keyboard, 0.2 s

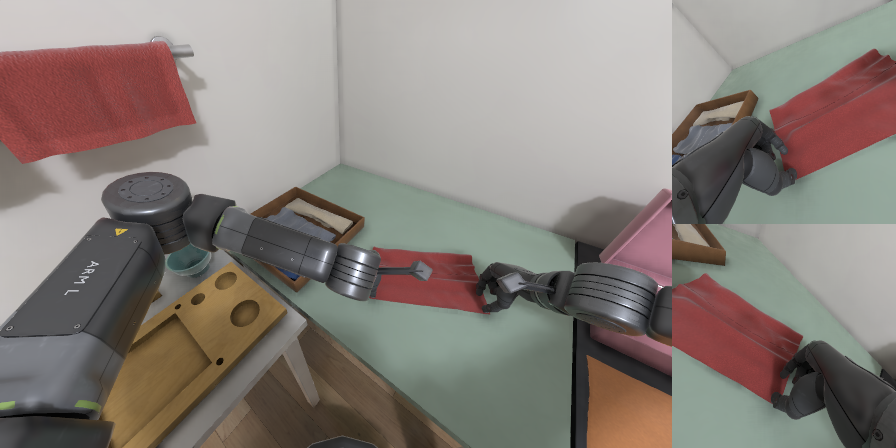R 313 468 264, -15 99 1, 13 0 99, 13, tips 15 27 125, 15 67 125, 6 43 74, -10 41 66, -22 39 60. L 71 468 305, 14 99 -2, -12 0 -99, 13, tips 15 -27 124, 15 -66 125, 7 -43 74, -10 -41 66, -21 -39 60. Base. Head 12 32. Camera 1263, -2 66 75, 100 4 0

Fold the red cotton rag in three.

R> f1 L> f2 s1 x1
